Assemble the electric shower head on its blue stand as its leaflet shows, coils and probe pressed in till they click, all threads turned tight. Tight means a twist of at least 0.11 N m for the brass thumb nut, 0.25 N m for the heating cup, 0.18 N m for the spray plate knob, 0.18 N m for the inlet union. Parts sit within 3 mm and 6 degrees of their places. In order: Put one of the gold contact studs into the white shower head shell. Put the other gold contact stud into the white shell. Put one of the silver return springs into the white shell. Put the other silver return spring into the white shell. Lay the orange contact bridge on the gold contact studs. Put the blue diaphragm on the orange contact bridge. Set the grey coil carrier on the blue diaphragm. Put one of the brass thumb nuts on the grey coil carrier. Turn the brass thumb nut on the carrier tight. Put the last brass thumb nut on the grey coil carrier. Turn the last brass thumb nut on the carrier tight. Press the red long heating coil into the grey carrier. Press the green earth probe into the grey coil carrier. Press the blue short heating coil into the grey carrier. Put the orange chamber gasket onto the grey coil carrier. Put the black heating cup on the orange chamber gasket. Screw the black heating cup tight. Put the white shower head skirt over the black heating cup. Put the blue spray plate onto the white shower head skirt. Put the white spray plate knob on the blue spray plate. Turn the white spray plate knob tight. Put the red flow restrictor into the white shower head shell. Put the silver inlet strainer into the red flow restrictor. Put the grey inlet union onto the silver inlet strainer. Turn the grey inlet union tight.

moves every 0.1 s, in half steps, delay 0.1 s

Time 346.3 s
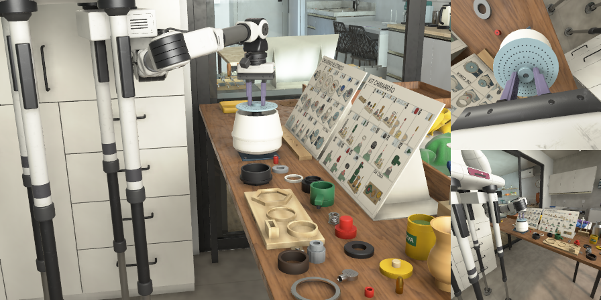C517 R520591666500600499402501522031e461540597

R500512500
R500512500
R500510500
R500510500
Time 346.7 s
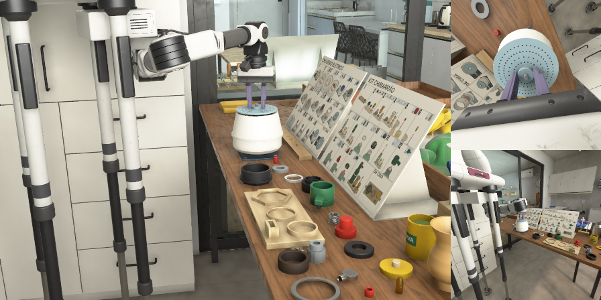C517 R520594666501600499402501522031e461541597

R500508500
hold
hold
R500502500500500500510
R500502500500500500508
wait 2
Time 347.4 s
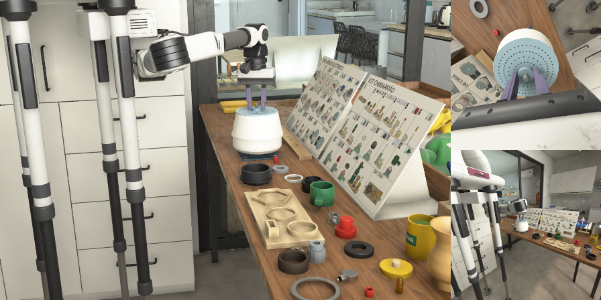C517 R520594666501600499402501522031e461541597

hold
hold
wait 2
R500480500
R501462504500498500500
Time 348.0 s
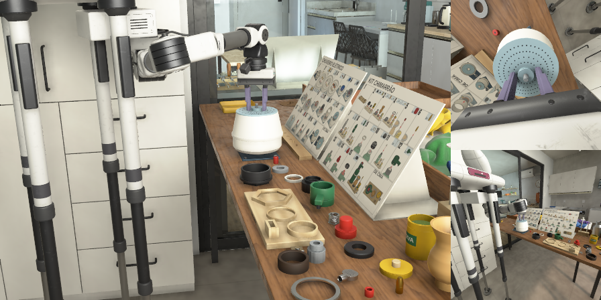C517 R520595666501600499402501522039e461541597

R505456527500486500500
R511464553500474500508
R514484570500464500500
R514504575500460500500
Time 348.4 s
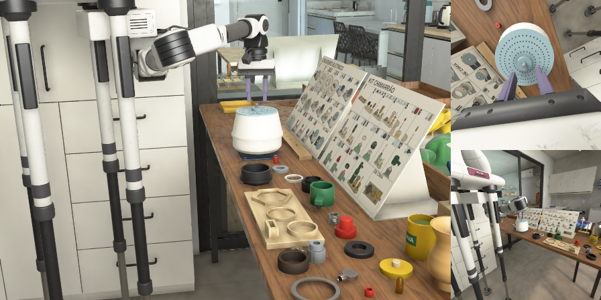C517 R521586673501600499401501510039e470537601

R515520579500460500500
R515528579500460500500
R515534579500460500500
R515540577502460501500
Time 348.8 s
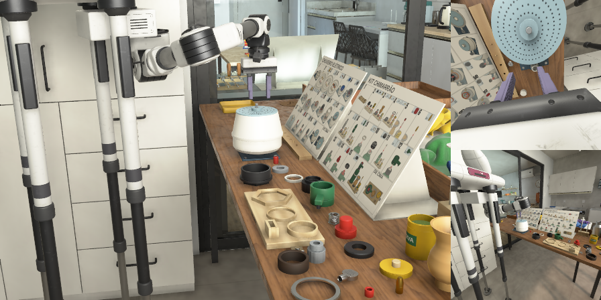C517 R524591689501600499402501481047e486539609

R515546577502460501500
R515550577501460498500
R515552579501460498500
R513552579501460498500
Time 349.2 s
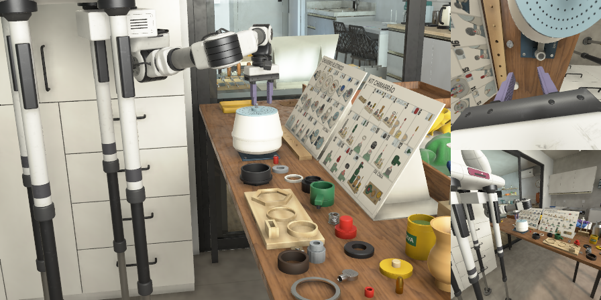C517 R527600705501600499411501455047e501544621

R514552577500460500500
R515552577500460500500
R515552577500460500500
R514552577503462499500
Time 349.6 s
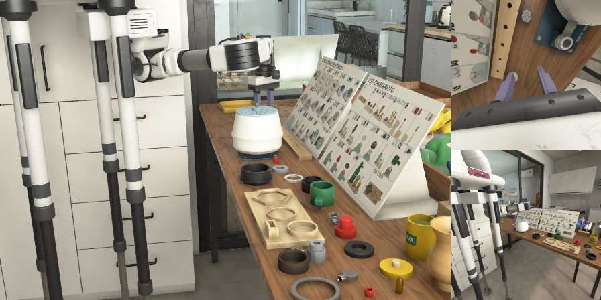C517 R530611721501600499427500431047e512550635

R512550568503466499500
R511546555501472498500
R507536534500482500500
R503524516
